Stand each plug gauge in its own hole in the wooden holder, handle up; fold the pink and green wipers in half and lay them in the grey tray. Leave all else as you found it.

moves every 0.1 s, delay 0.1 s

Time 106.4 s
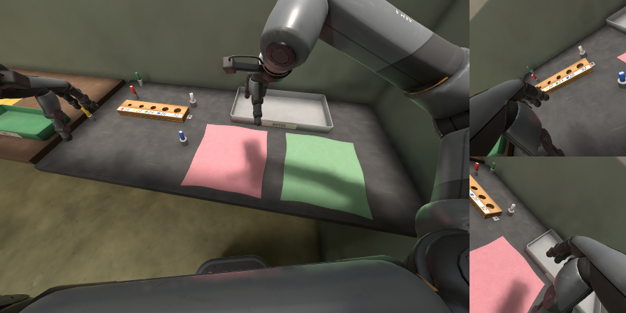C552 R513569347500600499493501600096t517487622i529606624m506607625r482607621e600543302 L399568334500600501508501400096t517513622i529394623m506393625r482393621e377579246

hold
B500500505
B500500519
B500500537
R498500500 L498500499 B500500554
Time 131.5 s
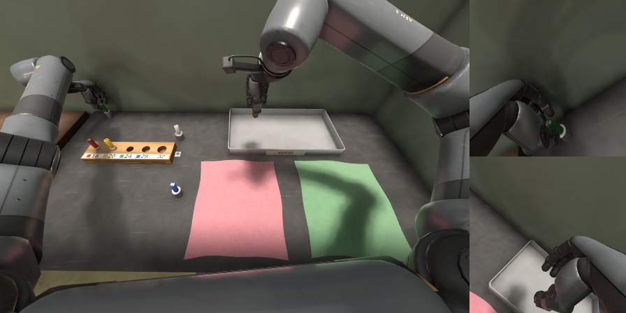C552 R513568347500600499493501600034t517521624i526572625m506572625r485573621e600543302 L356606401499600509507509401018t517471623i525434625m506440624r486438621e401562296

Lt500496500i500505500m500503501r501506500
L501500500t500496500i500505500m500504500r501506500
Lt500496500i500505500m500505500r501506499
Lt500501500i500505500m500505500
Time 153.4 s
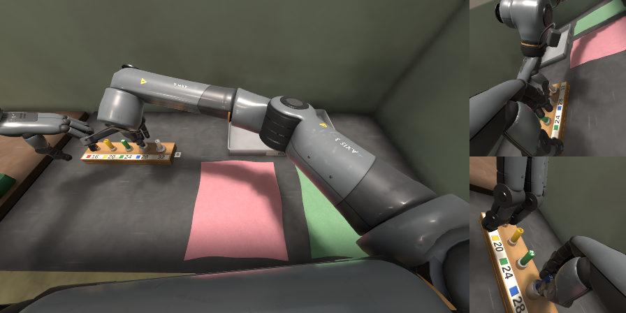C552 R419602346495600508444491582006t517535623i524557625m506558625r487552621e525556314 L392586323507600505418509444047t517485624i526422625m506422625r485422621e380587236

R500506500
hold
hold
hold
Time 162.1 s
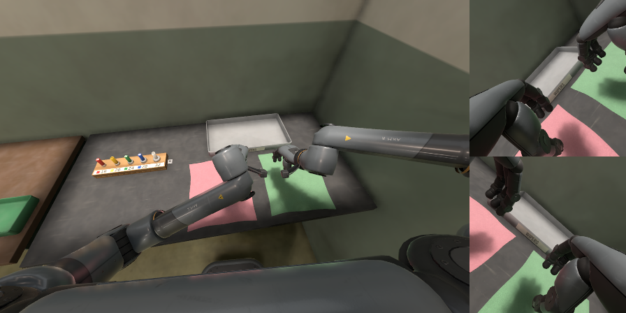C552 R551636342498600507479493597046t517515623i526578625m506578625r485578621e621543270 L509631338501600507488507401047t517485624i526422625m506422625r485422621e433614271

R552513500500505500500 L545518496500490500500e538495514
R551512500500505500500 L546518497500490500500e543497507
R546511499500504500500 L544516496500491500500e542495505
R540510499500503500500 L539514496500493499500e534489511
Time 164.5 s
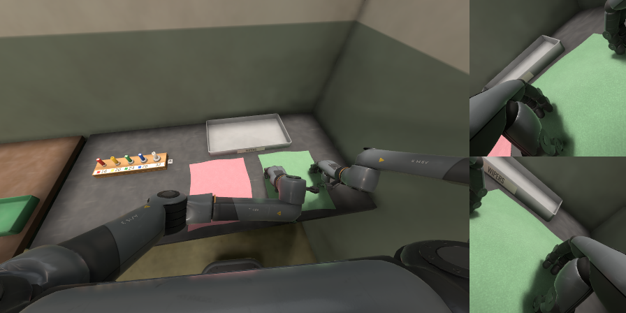C552 R591658341499600506489494599046t516516623i526578625m506578625r485578621e624545265 L542657336499600506511506401046t517484624i526422625m506422625r485422621e458602287

R501504500
R500504504 L500502504
R500503510t501500501 L499502511e500491510
R499503515t502502501 L498503516e499485515
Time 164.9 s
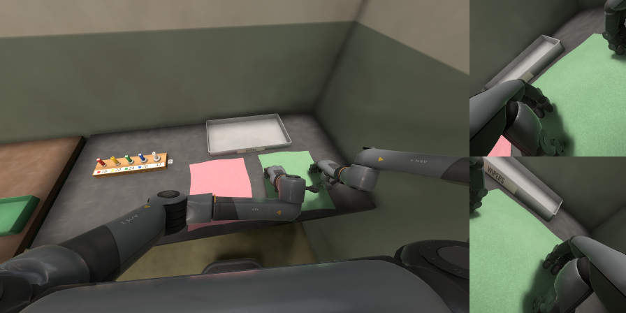C552 R591658342499600506489494599048t516513623i526578625m506578625r485578621e624545265 L542658337500600506511506401048t516486624i526422625m506422625r485422621e458602287

R499503519 L498503518e500485515
R499503520t502511500 L497503519t501494500e500485514
R498503521t502514500 L496503520t501492499e501485513
R498503518t501503500i500498500m500499500r500495500 L497503517t501496500i500501500r500505500e501486510
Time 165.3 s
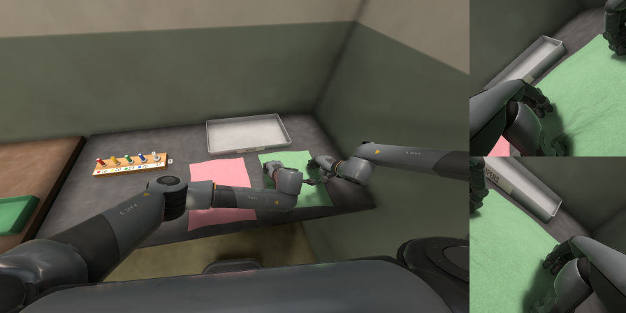C552 R590658349499600505489495599056t517506624i526578625m506578625r485578621e623546270 L542657344500600506511506401053t516491624i526422625m506422625r485422621e458596294

R500502512t501508500i500495499m500497499r501493500 L498502511t501492500i500504500m500502500r501506500e500490507
R501502506t501512500i499493499m500495499 Lt501498500i500505500m500505500r500504500e500494504
R501502505t500501500i500498500m500498500r500499500 L499502503t500493500i500502500m500501500r500503500
Ri500497500m500496500r500499500 L500502503t500499500i500503500m500502500r500502500
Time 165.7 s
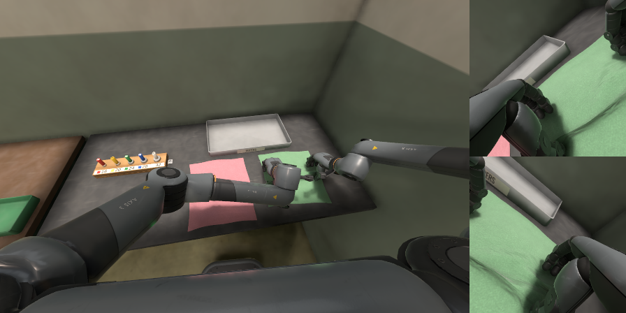C552 R589658351499600505489495599053t516504624i526573624m506574624r485572621e622547272 L541657347500600506511506401049t517490624i526426625m506425625r485427621e458591297

Rt501505500i500499500m500500501r500497500 L500502503t500498500i500501500m500501500r500503500
R501502504t501511500i500497499m500499499 Lt500494500i500504500r500504500
R501502504t501507500i500496500m500496500r500497500 L499502503t500495500m500502500r500502500
Rt501503500m500495500r500496500 L499502503t500490500i499506500m500505500r500505500
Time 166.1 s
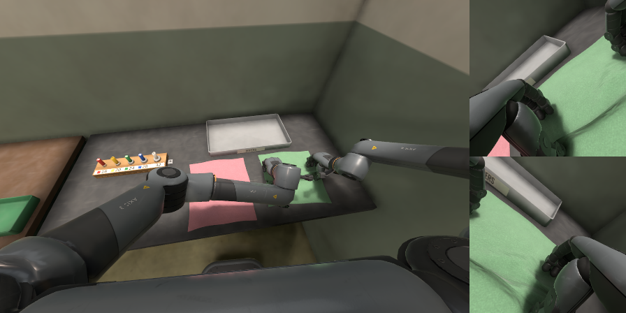C552 R589658352499600506489494599053t516502623i526571624m506573624r485569621e621547272 L541657347500600506511506401048t517491624i526428625m506426625r485430621e458591297

R501502505 L499503504t500498500i499506500m500505500
Ri500496500m500495500r500495500 Li499506500m500506500r500505500
R501502504i500496500m500495500 L499503504i500505500m500505500r500504500
R501502504i500496500m500495500r500495500 Li499506500m500505500r500505500
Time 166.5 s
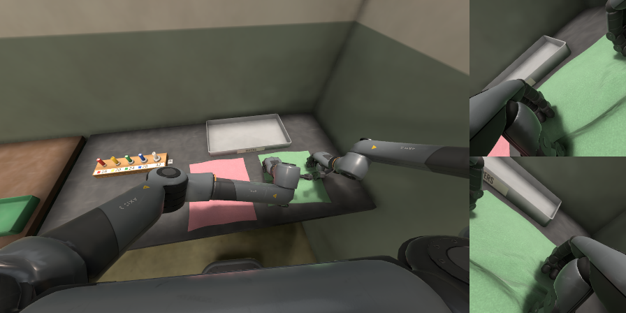C552 R589658353499600506489494599049t517501623i525567624m506567625r486565621e621548273 L541657348500600506511506401043t516492624i525435625m506432625r486435621e458591297

R500502505i500496500m500495500 L500503503m500505500
Ri500496500m500495500r500495500 L500503503i500505500m500505500r500505500
Ri500496500m500495500 L499503503m500505500e500496503
R501502504i500496500m500495500r501494500 L499503504t501495500i499507500m500505500r500505500e500495504
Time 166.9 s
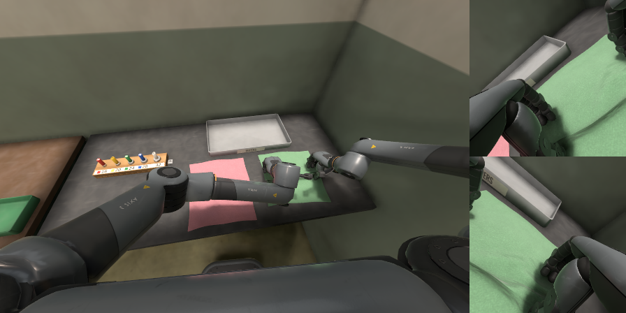C552 R589658353499600506489494599044t517501623i525562624m506561625r486560621e621548273 L541657349500600506511506401038t516494624i525441625m506438625r486440621e459591297

Ri500496500m500495500r501494500 Li499507500m500505500r500505500
R500502504i500496500m500495500r501494499 L499502503i499507499m500505500r500505500
Rt500503500i500496500m500495500r501494499 Li499508498m500505500r500505500
R501501503i500495500m500495500r501494500 L499501502m500505500r500505500
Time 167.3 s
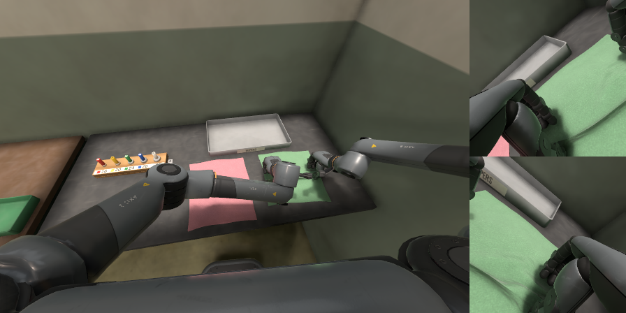C552 R589658354499600506489494599038t517501623i524557625m506555625r487553621e621548273 L541657349500600506511506401032t516494623i524448625m506444625r487446621e459589298

R501501503i500495500m500495500 Lm500506499r500505500
Ri500495500m500495500 L500501502i500501500m500506500r500504500
R500500502i500495499 L500500501t500490500i500498501m500501500
Rt500506500m500499499 Lt501485500i500501500m500501500
